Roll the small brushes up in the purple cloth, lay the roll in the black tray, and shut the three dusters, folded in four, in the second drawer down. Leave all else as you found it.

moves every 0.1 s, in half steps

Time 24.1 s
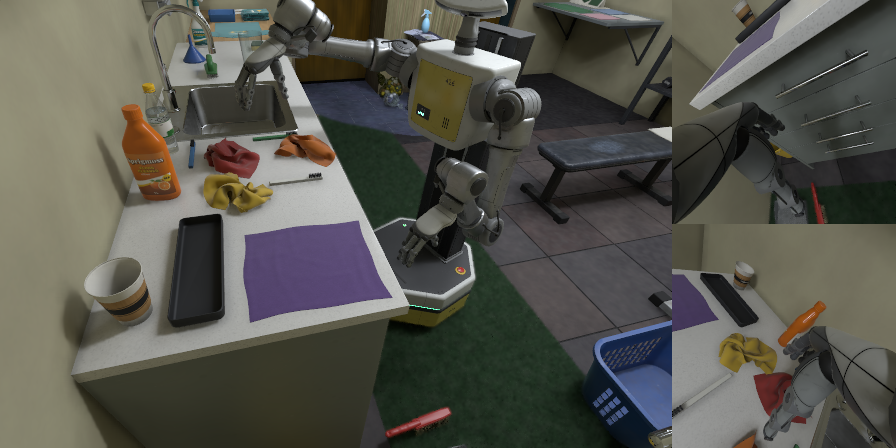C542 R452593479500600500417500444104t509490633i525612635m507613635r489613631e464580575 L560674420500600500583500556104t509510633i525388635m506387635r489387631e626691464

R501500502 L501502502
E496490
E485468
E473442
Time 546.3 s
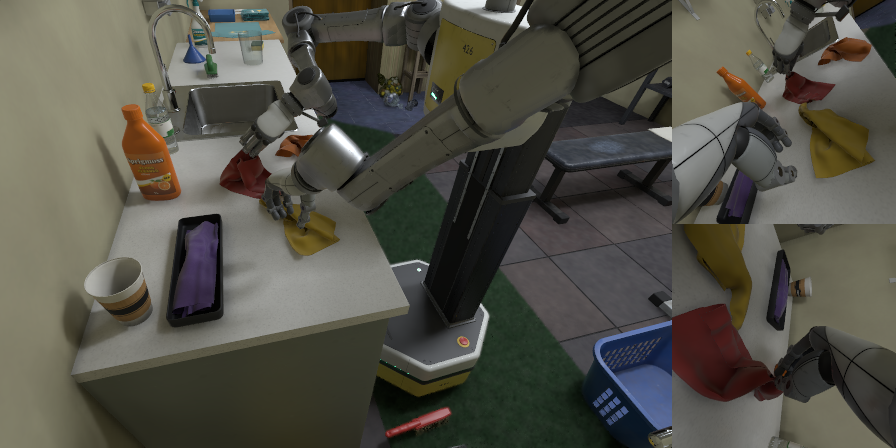C542 R443619459435571527461500408000t518548632i525561635m507560634r489557631e473567554 L478615384496600504570506429030t515473634i525427635m506426635r489426631e554513327

Rt500509496
Rt500509496
Rt500509496
Rt500509496
R508504500502500502500t500509496
R515508497503500507500t500509497
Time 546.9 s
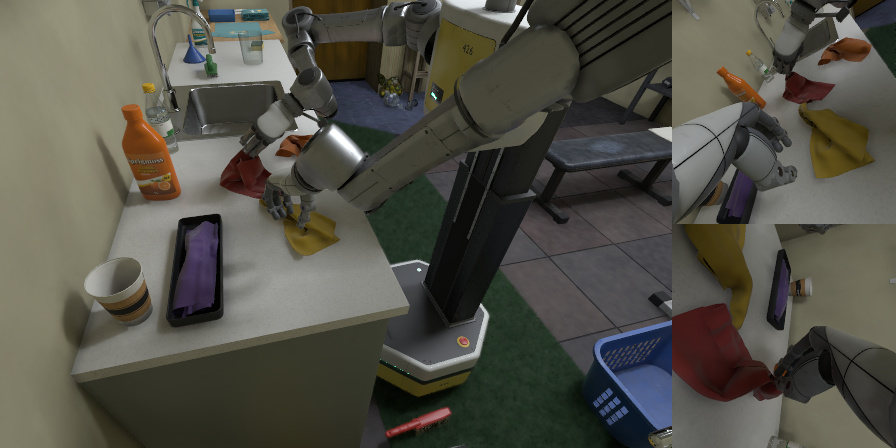C542 R443619458434570528461500408000t518548632i525561635m507560634r489557631e472567553 L478615385496600504570506429030t515473634i525427635m506426635r489426631e554513327

R524514490504500511500t500509497
R533518488505500515500t500509496
R538518485506500520500t500509496
R540520485506500520500t500509496
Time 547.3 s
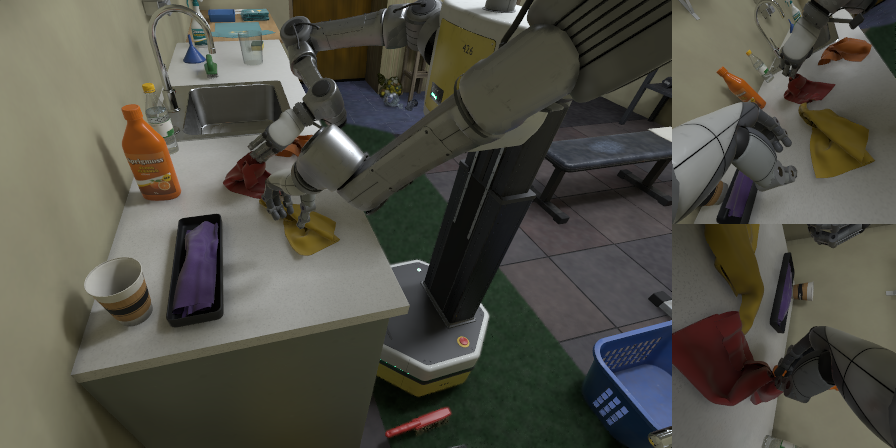C542 R449622456428562530462499408000t518548632i525561635m507560634r489557631e471574547 L478615384496600504570506429030t515473634i525427635m506426635r489426631e554513327

R538522485507502518500t500509497
R535524486507502516500t500509497
R533528488507500516500t500509496e497526455
R531530490506500513500t500509496
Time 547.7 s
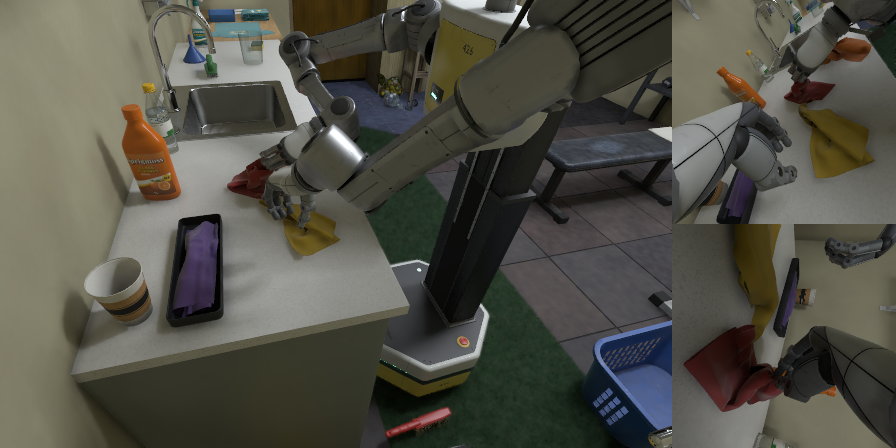C542 R456626453421552533461499408000t518548632i525561635m507560634r489557631e471582538 L478615384496600504570506429030t515473634i525427635m506426635r489426631e554513327

R531530490506500511500t500509496
R529532489506500511500t500509496
R524528490504500509500t500509497
R520522494503500507500t500509497
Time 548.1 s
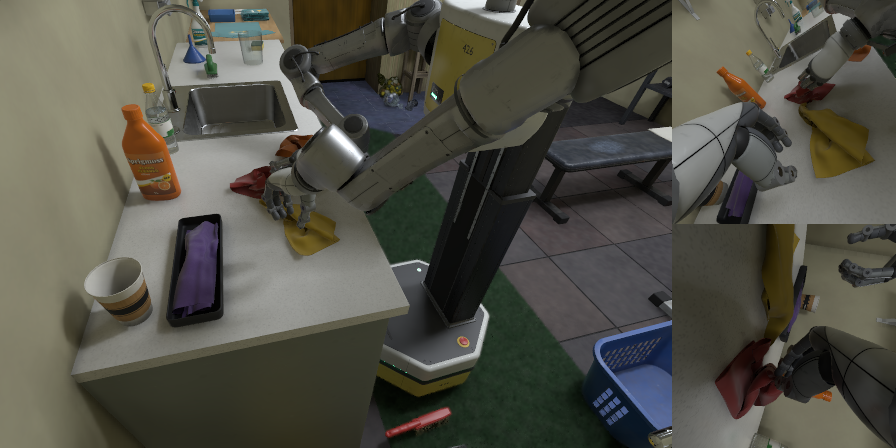C542 R461631451417544534461499408000t518548632i525561635m507560634r489557631e472589530 L478615384496600504570506429030t515473634i525427635m506426635r489426631e554513327

R513514498t500509496
Rt500509496
Rt500509496i499491497
Rt500509497
Rt500509497
Rt500510496
Rt500510496m500496499r500499500
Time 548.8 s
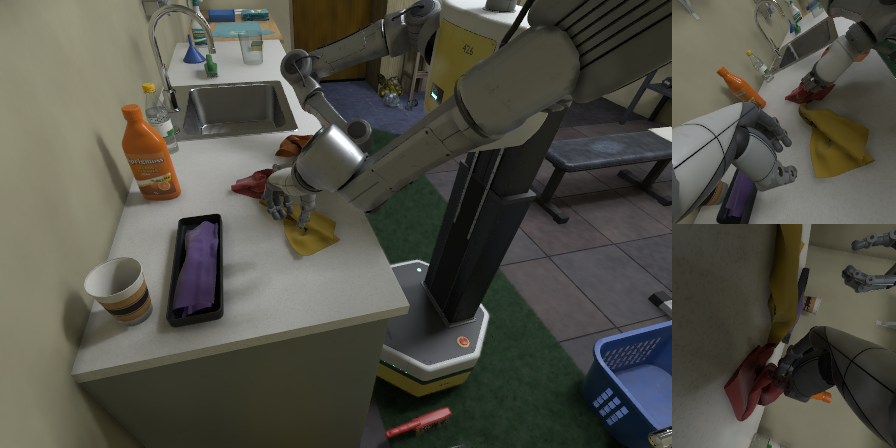C542 R463633450416543535461499408000t518548632i525561635m507560634r489557631e473591529 L478615384496600504570506429030t515473634i525427635m506426635r489426631e554513327

R500502502t500510496
Rt500510496
Rt500510496
Rt500510496
Rt500510496
R499498504t500510496
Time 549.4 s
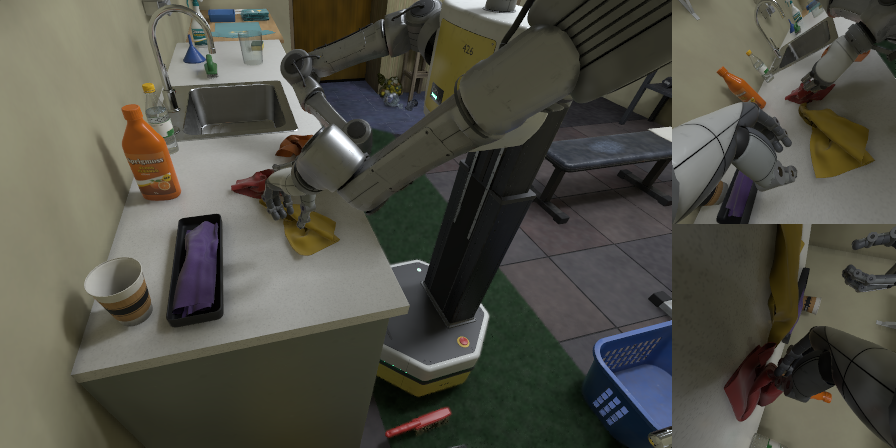C542 R462633450416543535461499408000t518548632i525561635m507559635r489556631e473591529 L478615384496600504570506429030t515473634i525427635m506426635r489426631e554513327

R493492507498500498500t500510496
R486482509497500493500t500510496
R477472512494500487500t500510496e490458533
R470466517493500484500t500510496e490448543
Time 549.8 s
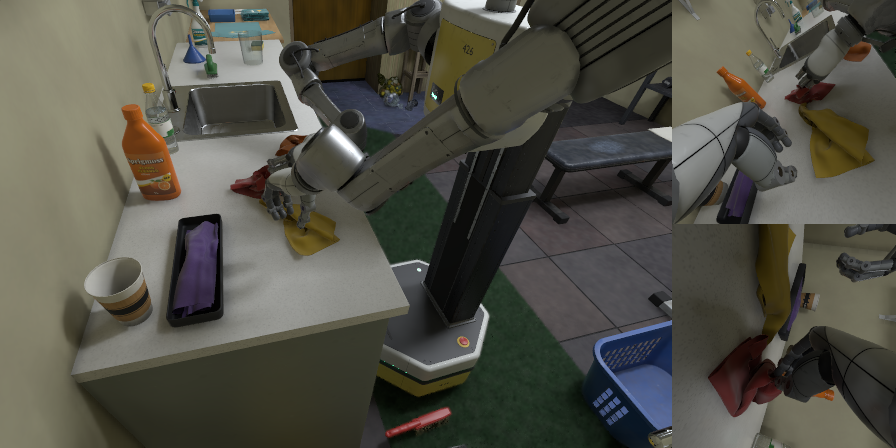C542 R458629452420549534461499408000t518548632i525561635m507559635r489556631e472586533 L478615384496600504570506429030t515473634i525427635m506426635r489426631e554513327

R468462516493500484500t500510496e491446547
R468462518491500482500t500510496e497448548
R468466518490500480500t500510496e500448553
R468468518490500478500t500510496
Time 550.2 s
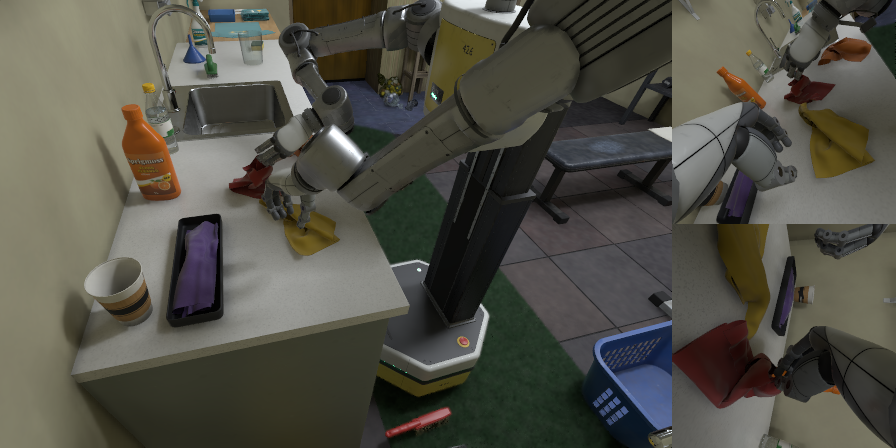C542 R452622455427561530461499408000t518548632i525561635m507559635r489556631e471576543 L478615384496600504570506429030t515473634i525427635m506426635r489426631e554513327

R468470518488500475500t500510496
R466472516488500475500t500510496
R466474516487500475500t500510496i498491497
R466478518487500473500t500510496
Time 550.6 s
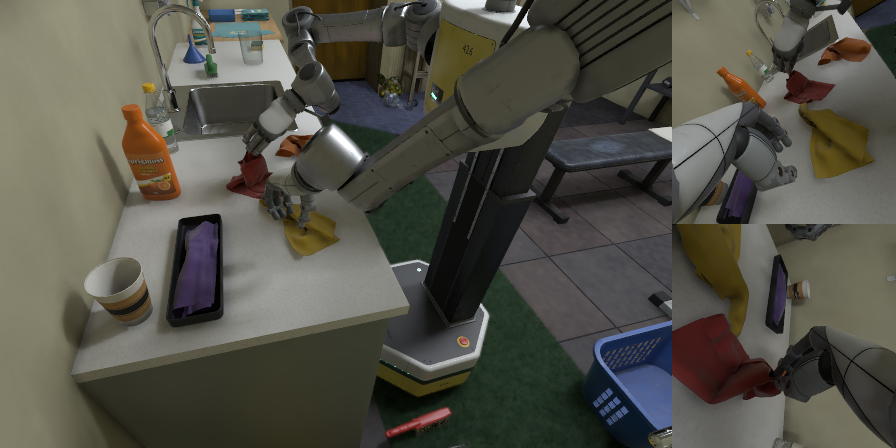C542 R445617458440576525461499408000t518548632i525561635m507559635r489556631e472567554 L478615384496600504570506429030t515473634i525427635m506426635r489426631e554513327

R468486518489500473500t500510496
R468492518488500475500t500511496
R466500516487500475500t501511496
R466508516487500475500t501511496
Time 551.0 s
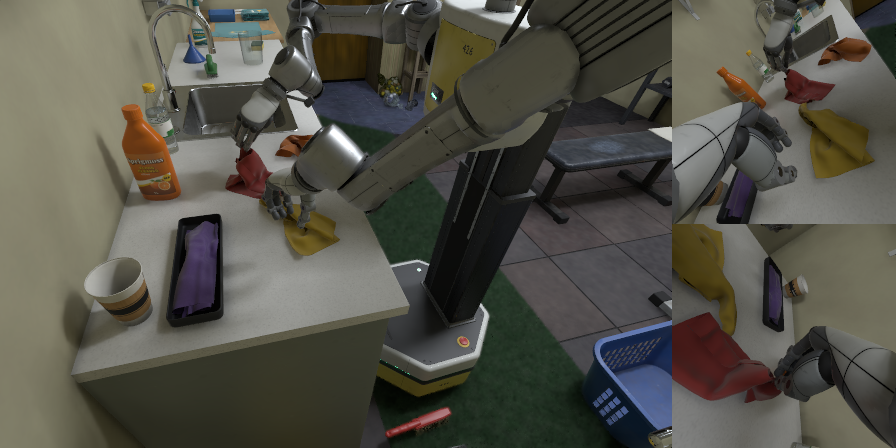C542 R438616461456588518460499408000t518548632i525561635m507559635r489556631e475560562 L478615385496600504570506429030t515473634i525427635m506426635r489426631e554513327

R466514516488500475500t501511495m499496498r500499500e512474525
R468516518488500475500t501511495
R468516518488500475500t501511495i499490496
R468518516487500475500t501511496
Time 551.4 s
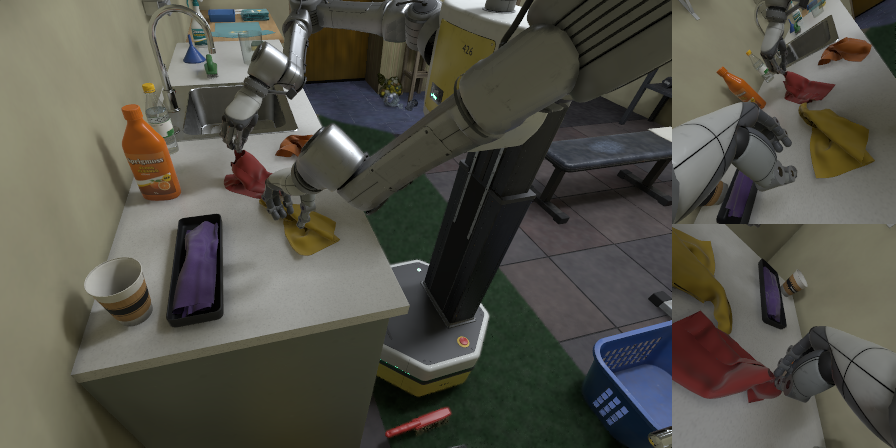C542 R432620464472595511460499408000t518548632i525561635m506559634r489555631e477556566 L478615385496600504570506429030t515473634i525426635m506426635r489426631e554513327

R468520516488500475500t501511496
R469524514488500477500t501511496i498491497
R471530515490500480500t501511496
R473538513491500482500t501511496
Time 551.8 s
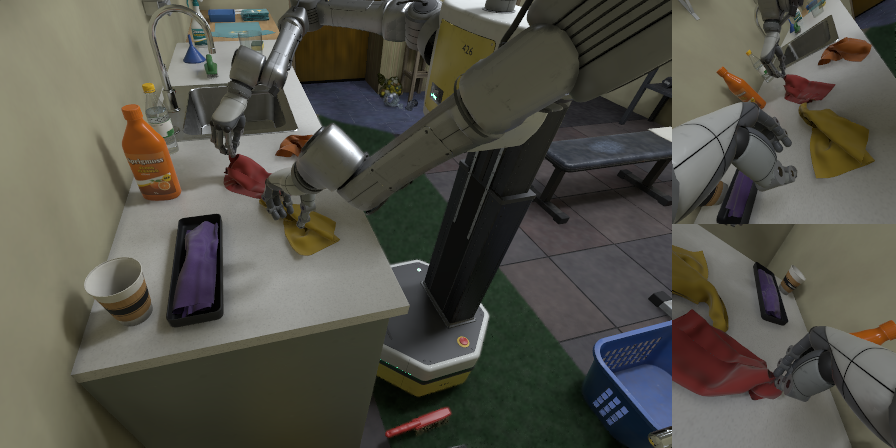C542 R426625466489599503460498408000t518548633i525561635m506559634r489555631e477554566 L478615385496600504570506429030t515473634i525427635m506426635r489426631e554513327

R475542513491500482500t501511496
R477544512493500484500t501511495
R480544510496500489500t501511495
R484544509t501511495
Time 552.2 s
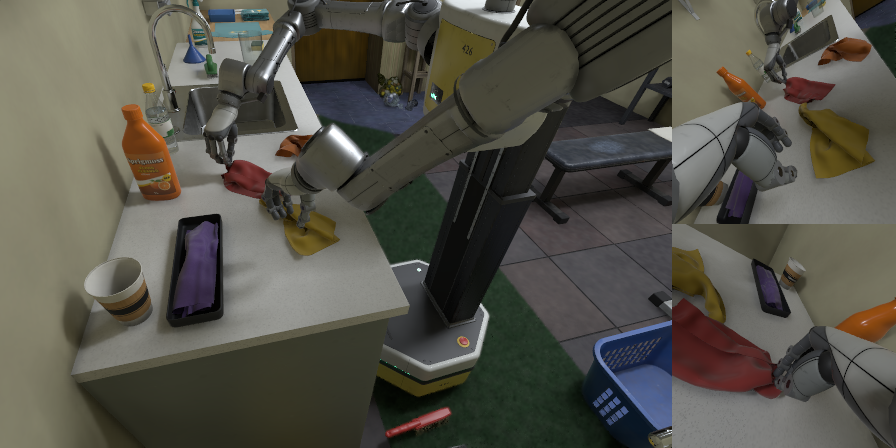C542 R421634468499600499460499408000t518548633i525560635m506558634r489555631e476556563 L478615385496600504570506429030t515473634i525427635m506426635r489426631e554513327

R488536508t501512496m500496499e494510487
R493524507500502500500t501512496
R497512504t501512495
Rt501512495i498490496r500499500
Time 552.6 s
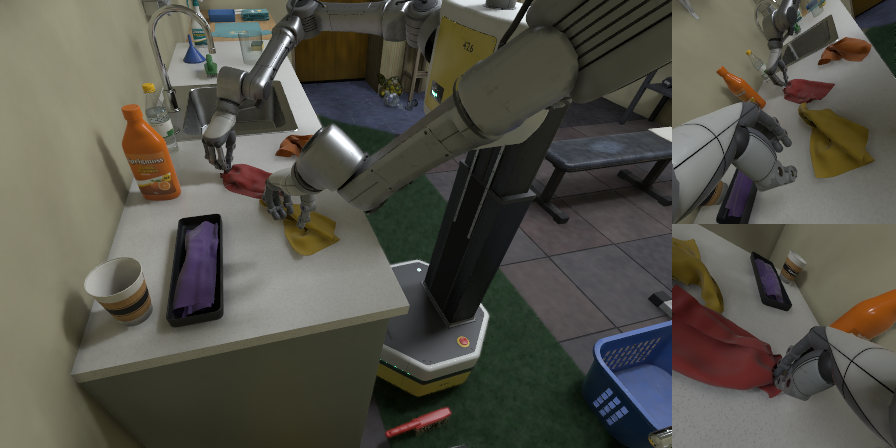C542 R419639469499600499459499409000t518548633i525561635m506558635r489555631e475558562 L478615385496600504570506429030t515473634i525426635m506426635r489426631e554513326

Rt501512495
Rt501512495m500496498
Rt501512495
Rt501512495
R504500499t501512495
Rt501512495
Rt501512495
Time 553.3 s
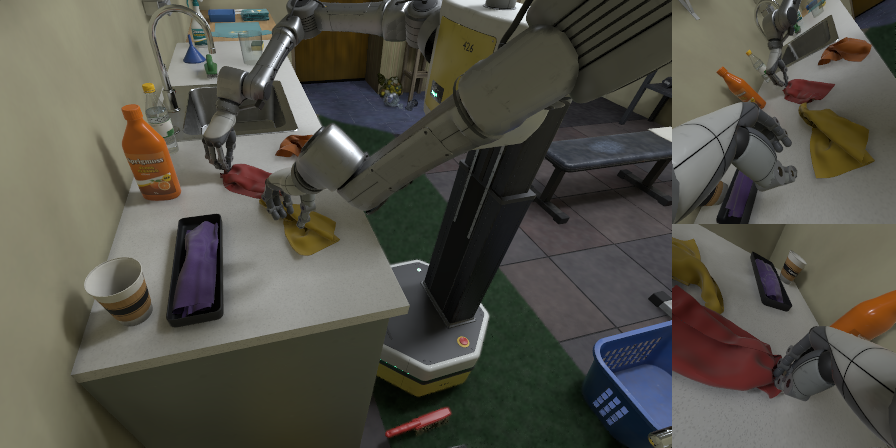C542 R419639469499600499459499409000t518548633i525561635m506558635r489554631e475559562 L478615385496600504570506429030t515473634i525427635m506426635r489426631e554513326

R502502498t501512495
Rt501512495
Rt501512495
Rt501512495
R504500501t501512495
R506492501t501512495
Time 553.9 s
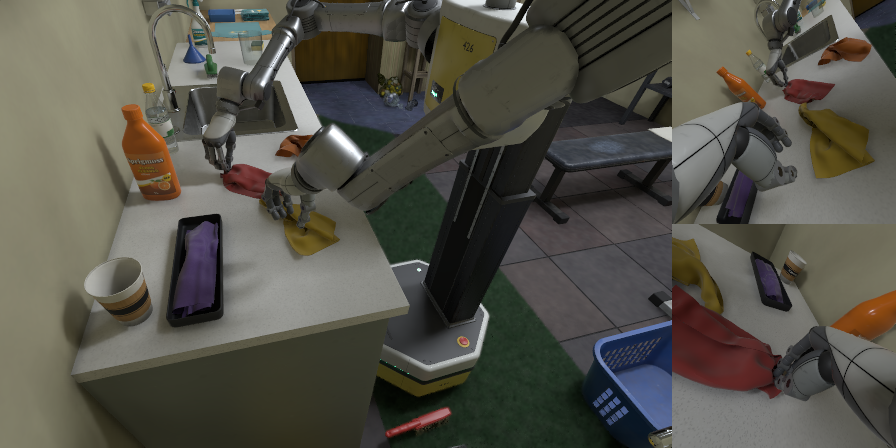C542 R419639469499600499459499409000t518548633i525561635m506558635r489554631e475559562 L478615385496600504570506429030t515473634i525427635m506426635r489426631e554513326

R508480500498500502500t501512495
R509464496t501512495
R511454496496500501500t501512495
R513446494496500501500t501512495
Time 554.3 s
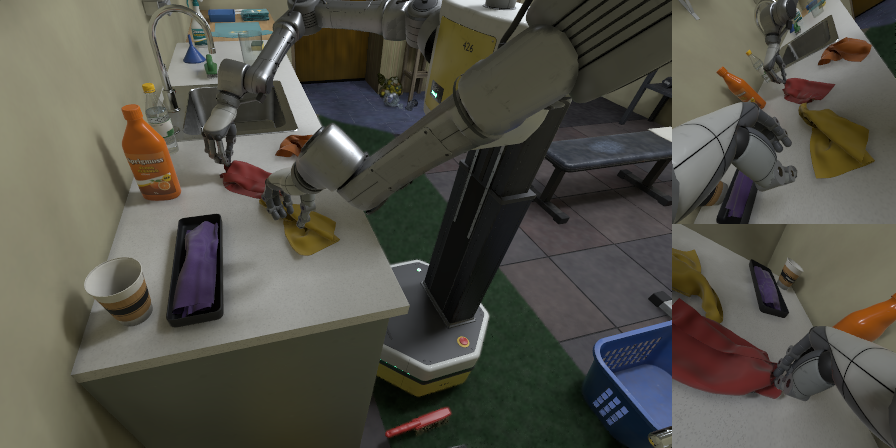C542 R421632468498600497460497409000t518548633i525561635m506558635r489554631e476556564 L478615385496600504570506429030t515473634i525427635m506426635r489426631e554513326

R515446495496500501500t501512495
R515446495t501512495
R515446495496500501500t501512495
R513446494t501512495
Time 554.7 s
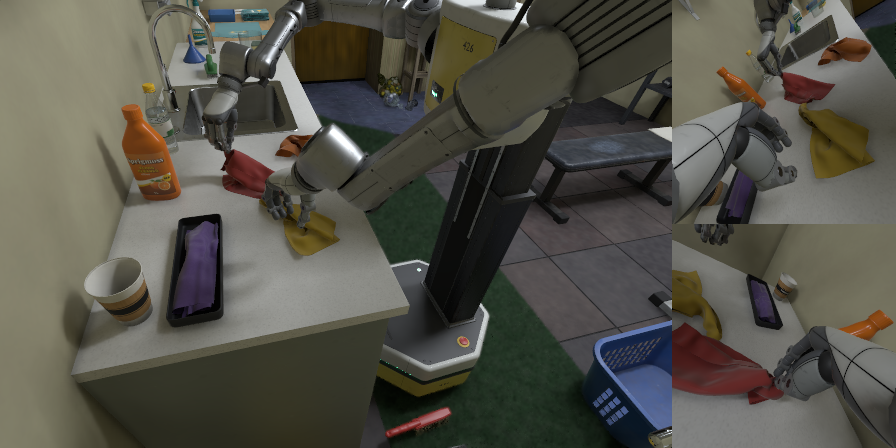C542 R423620467497600494459494409000t518548633i525561635m506558635r489554631e478550567 L478615385496600504570506429030t515473634i525427635m506426635r489426631e554513326

R513448494496500501500t501512495e502466500
R516446493t501512495
R515446495496500501500t501512495
R518448493496500501500t501512495
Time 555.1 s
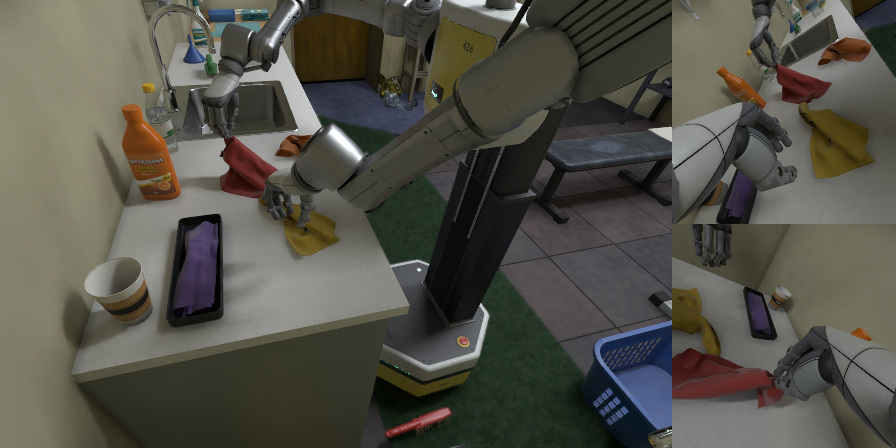C542 R426609466496600492459491409000t518548633i525561635m506558635r489554631e479544569 L478615385496600504570506429030t515473634i525427635m506426635r489426631e554513326

R520450490493500503500t501512495
R523450488493500503500t501512495
R522450490491500502500t501512495
R523450488491500502500t501512495
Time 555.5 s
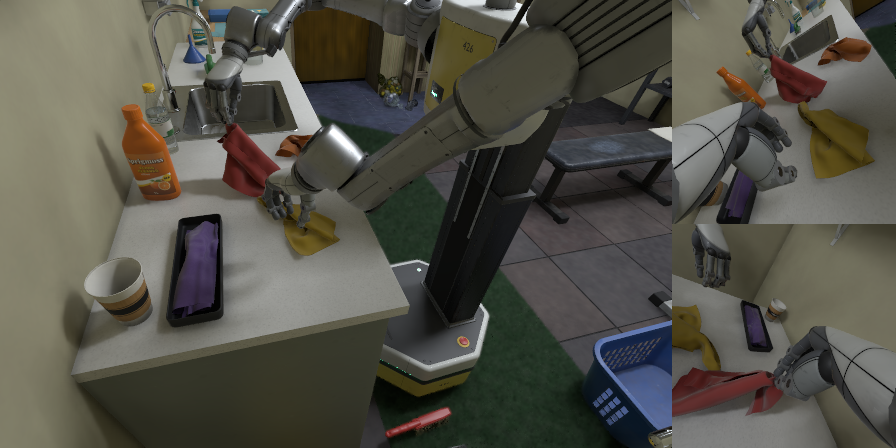C542 R429598463494599487460486410000t518548633i525561635m506558635r489554631e481541571 L478615385496600504570506429030t515473634i525427635m506426635r489426631e554513326

R523452488493500505500t501512495
R523450488493500505500t501512495
R523450488491500502500t501512495
R522452490491500502500t501512495
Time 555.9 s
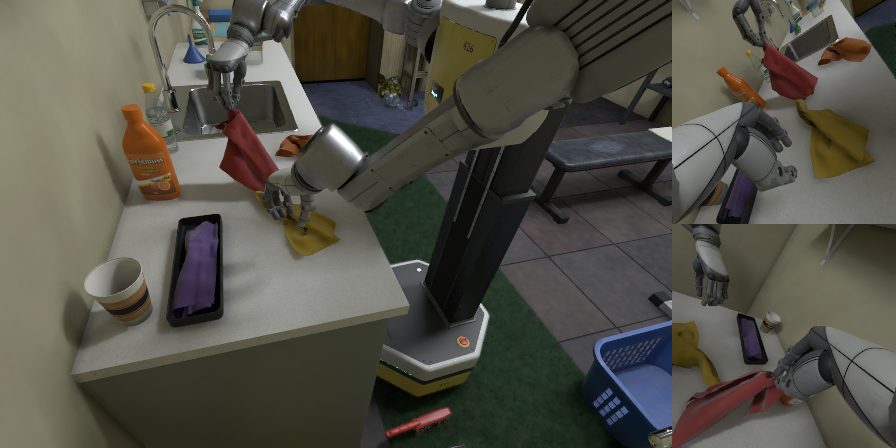C542 R434587460491598481460479411000t518548633i525561635m506558635r489554631e483538573 L478615385496600504570506429030t515473634i525427635m506426635r489426631e554513326

R523452488491500502500t501512495
R523450488493500503500t501512495e504476499
R523450488493498503500t501512495e506474501
R523450488491500502500t501512495e506478501
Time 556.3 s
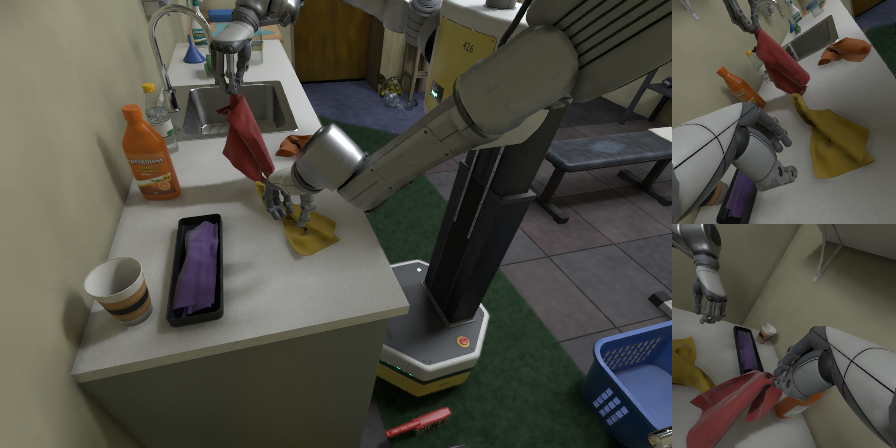C542 R438577458489597476461474412000t518548633i525560635m506558635r489554631e485534575 L478615385496600504570506429030t515473634i525427635m506426635r489426631e554513326

R523450488491500504500t501512495
R523452488491500504500t501512495
R523452488493500503500t501512495
R520458490493500503500t501512495
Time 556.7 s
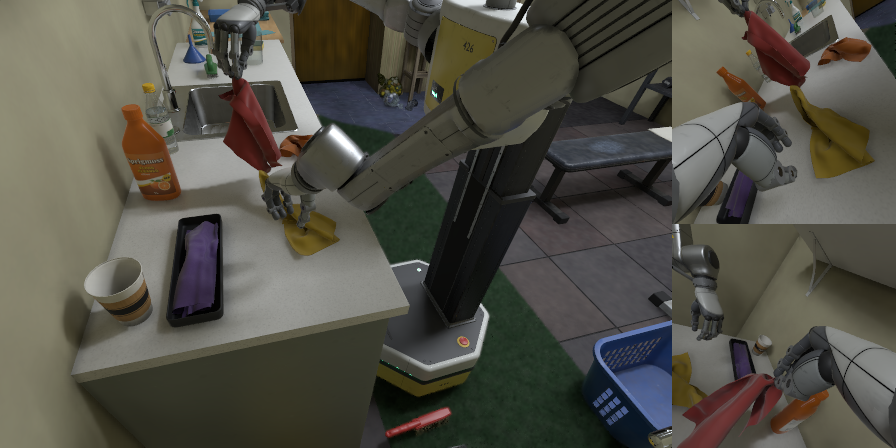C542 R442566455487595471461468414000t518548633i525560635m506558635r489554631e487531576 L478615385496600504570506429030t515473634i525427635m506426635r489426631e554513326

R516470493t501512495
R509484498t501512495
R504496499498498500500t501512495
Rt501512495
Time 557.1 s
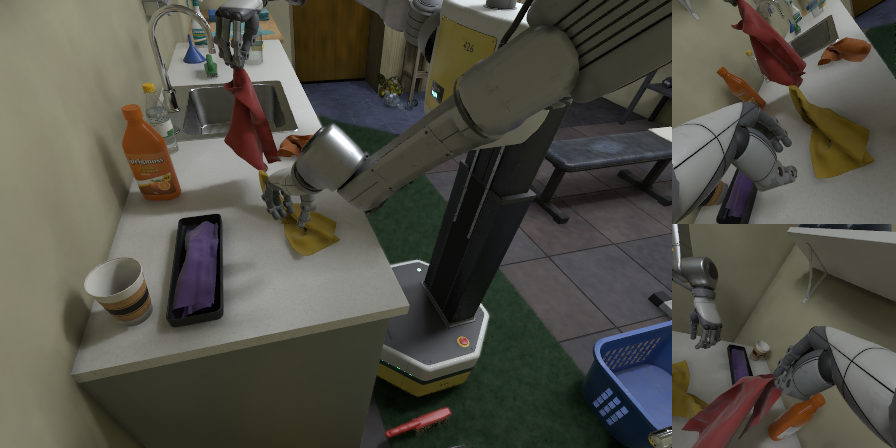C542 R443561454486594469462466414000t518548633i525560635m506558635r489554631e487529576 L478615385496600504570506429030t515473634i525427635m506426635r489426631e554513326

Rt501512495
Rt501512495
Rt501512495
R504500501t501512495
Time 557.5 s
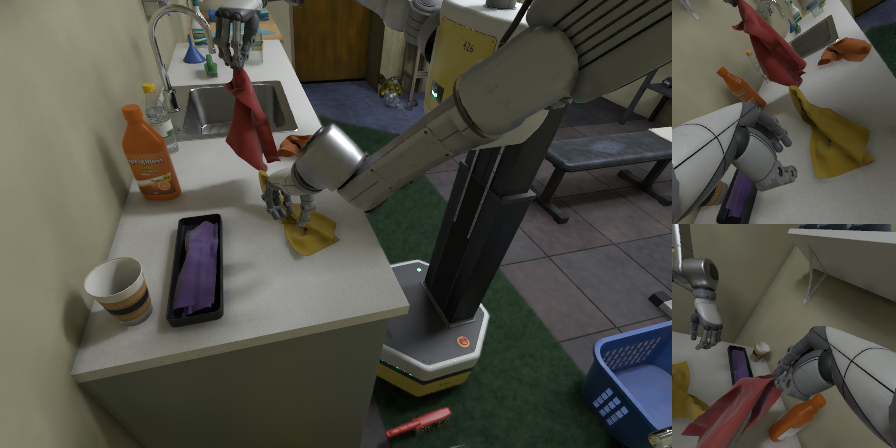C542 R443562454486594468462465414000t518548633i525560635m506558635r489554631e487530576 L478615385496600504570506429030t515473634i525427635m506426635r489426631e554513326

Rt501512495
Rt501512495
Rt501512495
Rt501512495
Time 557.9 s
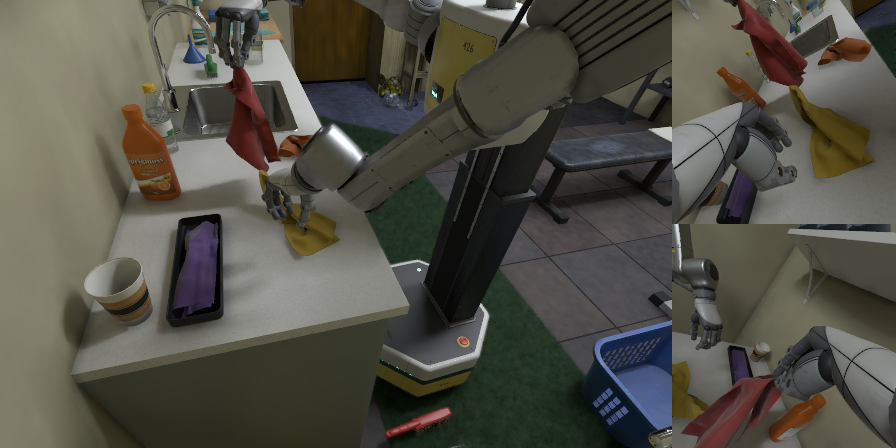C542 R443561454486594468462465414000t518548633i525560635m506558635r489554631e487530576 L478615385496600504570506429030t515473634i525427635m506426635r489426631e554513326

Rt501512495
Rt501512495
Rt501512495
Rt501512495
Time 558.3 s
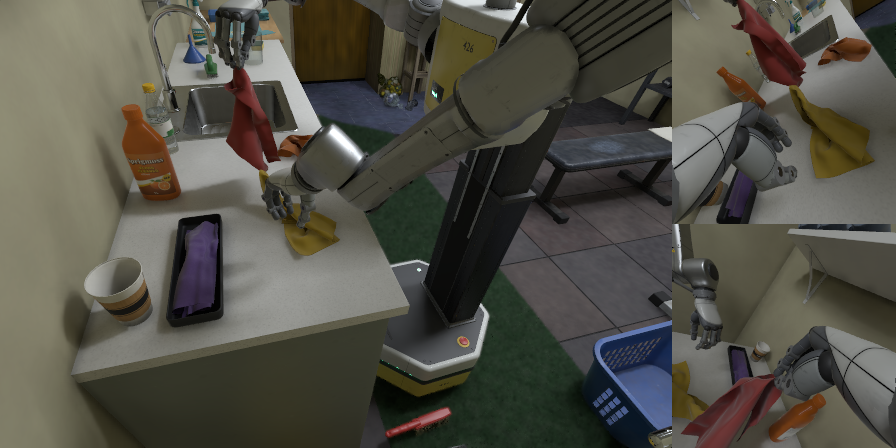C542 R443561454486594468462465414000t518548633i525560635m506558635r489554631e487530576 L478615385496600504570506429030t515473634i525427635m506426635r489426631e554513326

Rt501512495
Rt501512495
Rt501512495
Rt501512495
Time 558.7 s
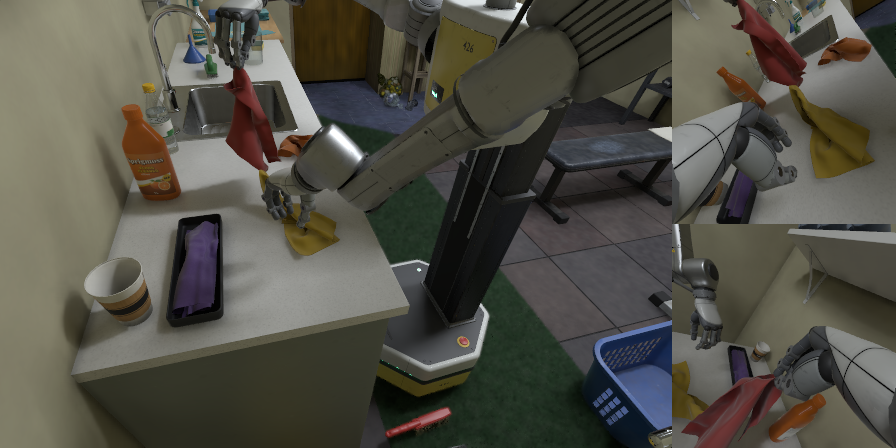C542 R443561454486594468462465414000t518548633i525560635m506558635r489554631e487530576 L478615385496600504570506429030t515473634i525427635m506426635r489426631e554513326

Rt501512495
Rt501512495
R504502501500502500500t501512495 L502500502t500502500i500497500m500498500r500497500
R504502501500504500500t501512495 L499500506502496498500t499504500i500495500m500496500r500495500
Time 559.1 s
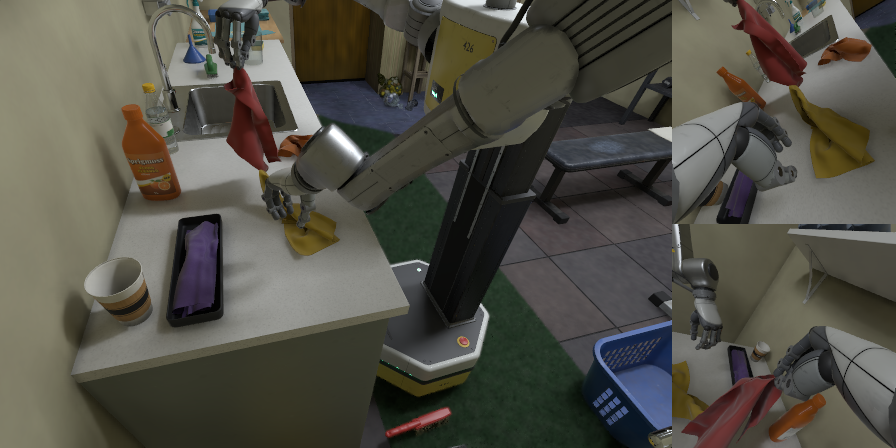C542 R443561454486594468462465414000t518548633i525560635m506558635r489554631e487530576 L478615385496600504570506429031t515473634i525426635m506425635r489425631e554513327

R502500500500506500500t501512495 L498500510507492497500m500496500
R502500500500508500500t501512495 L497498514513486498500
R502500500500510500500t501512495 L495498515515482499500
R504500499500512500500t501512495 L495498517516480499500
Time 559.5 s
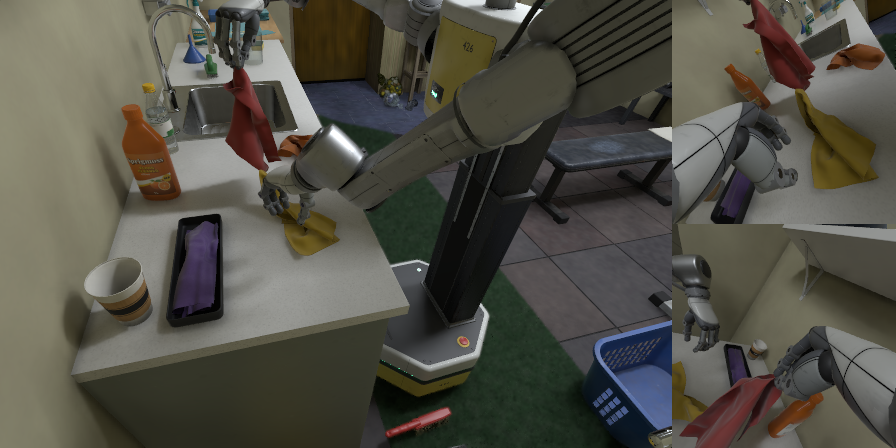C542 R443561454485594469457466417000t518548633i525560635m506558635r489554631e487530576 L476615388497599511576509436039t514476634i525422635m506422635r489421631e555517324

R504500501500514500500t501512495 L494498519517480497500
R504498501500512500500t501512495 L496498520517482497500
R502498500502512500500t501512495 L494498521516482499500
R502500500502512500500t501512495 L494498521516480499500
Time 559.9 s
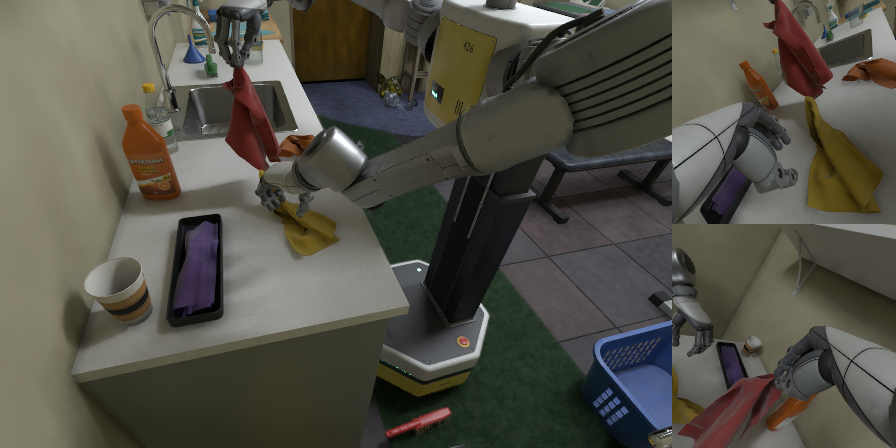C542 R443561454482594471449466421000t518548633i525560635m506558635r489554631e486531575 L475614392497597522585514449039t514477634i525422635m506422635r489421631e557525321

R504500501500512500500t501512495 L494498519517480497500
R504500501500512500500t501512495 L496498520517480497500
R504500501500512500500t501512495 L496498520516480499500
R504500501500512500500t501512495 L494498519516480499500
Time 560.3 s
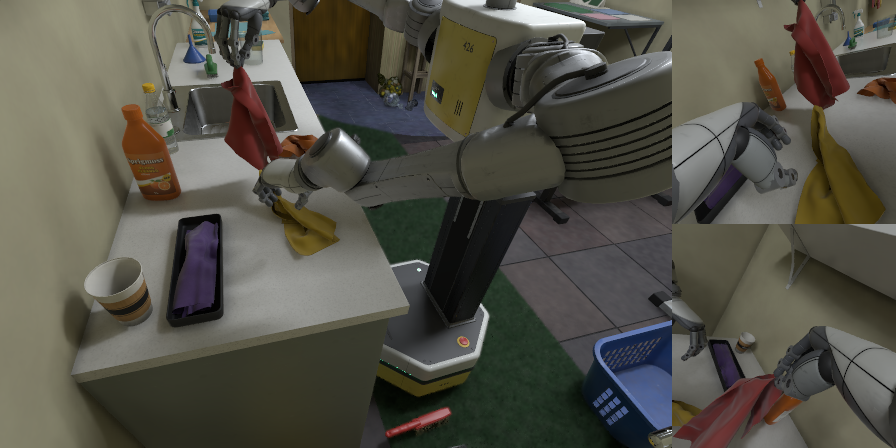C542 R443561454480594473442466425000t518548633i525560635m506558635r489554631e485532574 L473613397495594533591518464039t514477634i525422635m506421635r489421631e559535317

R502500500502512500500t501512495 L494498519516482499500
R502500500502512500500t501512495 L494498521516482499500
R502500500500512500500t501512495 L496498522517480497500
R504498501500512500500t501512495 L496498522517480497500
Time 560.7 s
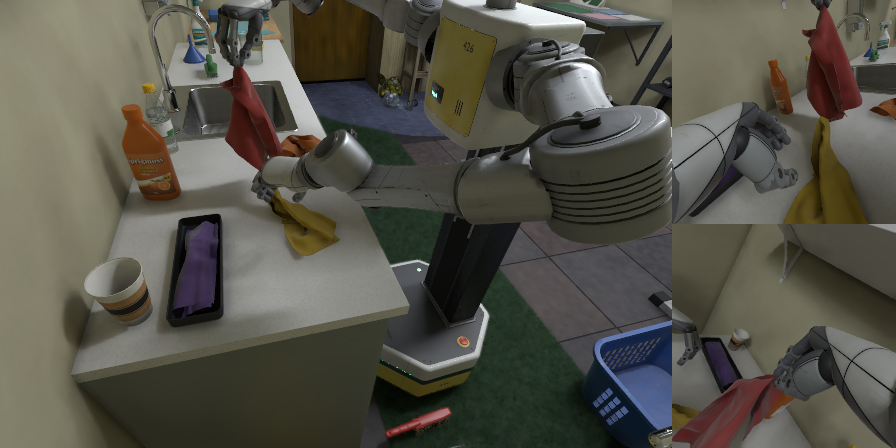C542 R443560454478594475436467431000t518548633i525560635m506558635r489554631e484532573 L471612401491590543596519479039t514477634i525422635m506421635r489421631e560545316

R504500501500512500500t501512495 L496498522516482499500
R504500501502512500500t501512495e492490486 L496498522516482499500
R504500501502512500500t501512495 L494498519516480499500
R502498500500512500500t501512495 L494498521517480497500
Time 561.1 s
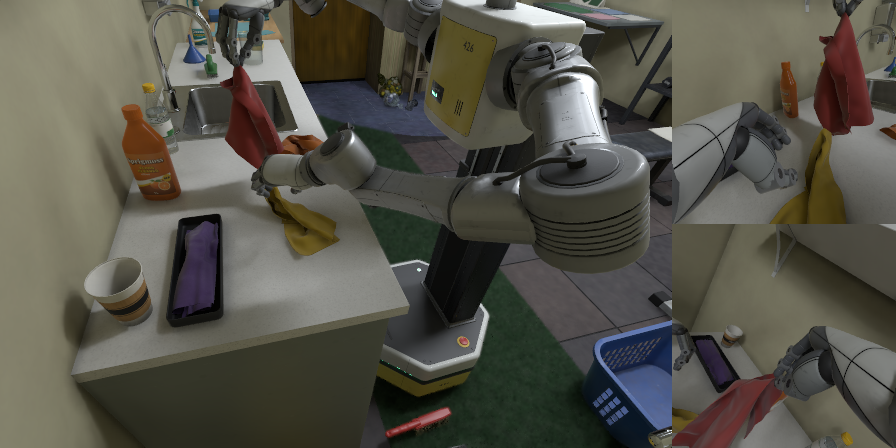C542 R443560454476595478430467436000t518548633i525560635m506558635r489554631e483531571 L470611405486585552598519495039t514477634i525422635m506421635r489421631e561554315

R502500500500514500500t501512495 L496500522517480497500
R502500502500514500500t501512495 L496500522516480499500
R504500501500512500500t501512495 L496498522516482499500
R504500501502512500500t501512495 L496498522517482497500
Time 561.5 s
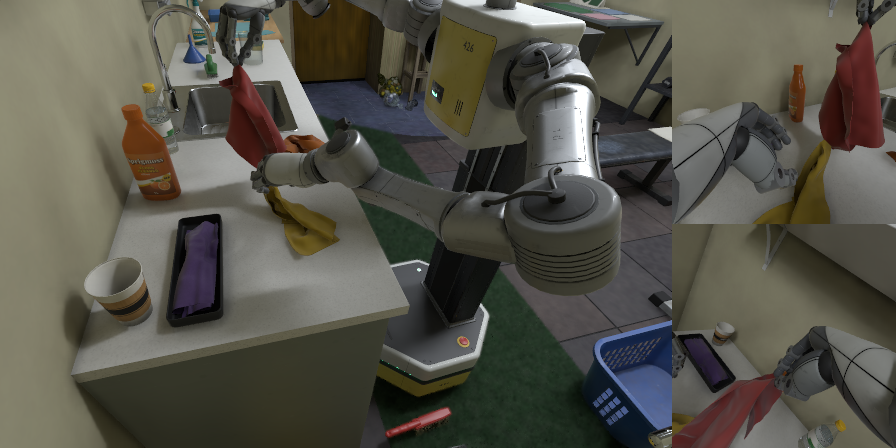C542 R443560454474595480424467443000t518548633i525560635m506558635r489554631e481531568 L468610410480578559598517511039t514477634i525422635m506421635r489421631e560564316

R502500500502512500500t501512495 L496500522517480497500
R502500500500512500500t501512495 L496500522516480499500e488534510
R502500500500512500500t501512495 L495498524516482499500e486532511
R504500501502512500500t501512495 L495498524517482497500
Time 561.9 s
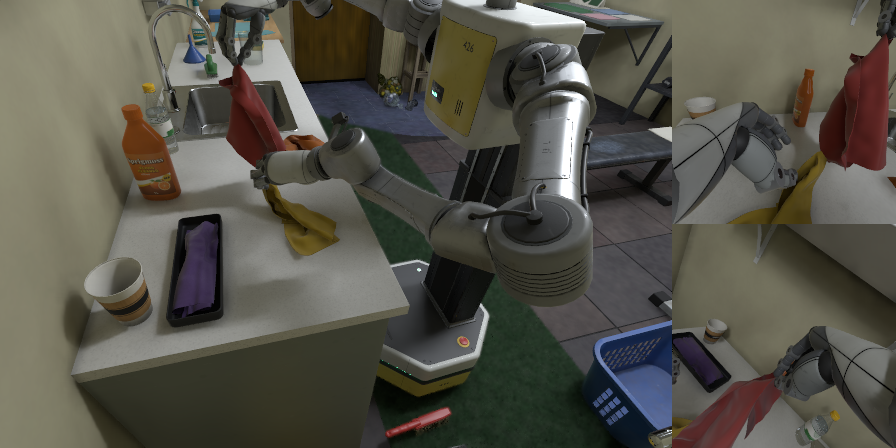C542 R443560454473595483420468450000t518548633i525560635m506558635r489554631e480530565 L466609414473571565596513526039t514477634i525422635m506421635r489421631e558572318

R504500501502512500500t501512495 L496498522517480497500
R502498500500512500500t501512495 L498500522515480497500
R502498500500512500500t501512495 L496498522515480499500
R502500500500512500500t501512495 L495498524516482499500
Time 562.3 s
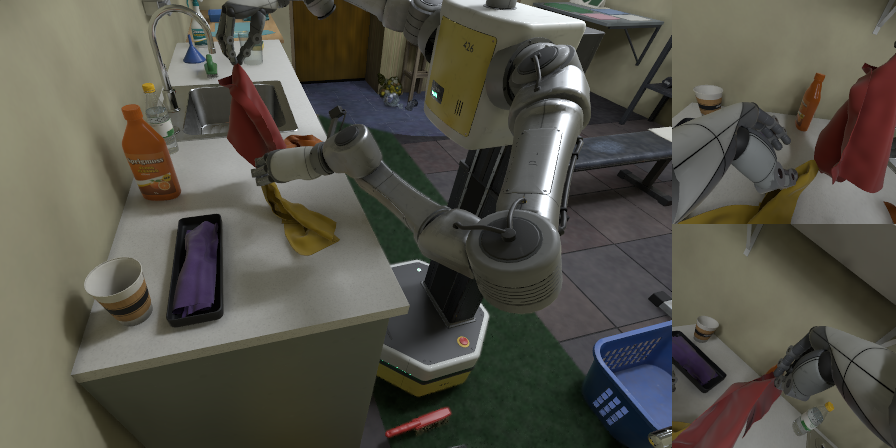C542 R443559454471595486416468457000t518548633i525560635m506558635r489554631e478530562 L465608419465564568591507540039t514477634i525422635m506421635r489421631e555581322

R504500501502512500500t501512495 L496498522517482497500
R504500501502510498500t501512495 L499500518513484498500
R502500500500508500500t501512495 L499500514508490500500
R502500500500504500500t501512495 L500502508504494499500
